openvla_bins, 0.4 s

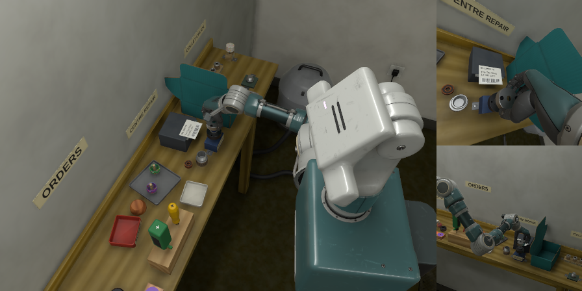R -18 -85 1367, 1 59 81, -62 -63 47, 48, tips 15 15 124, 21 78 125, 4 79 125, -12 71 122, -28 73 109. Base. Camera 1185, 0 -59 -81

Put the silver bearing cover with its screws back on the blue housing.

128 141 146 128 127 127 88 128 129 128 128 127 128 128 128 128 128 128 128 128 128 128 128 128 128
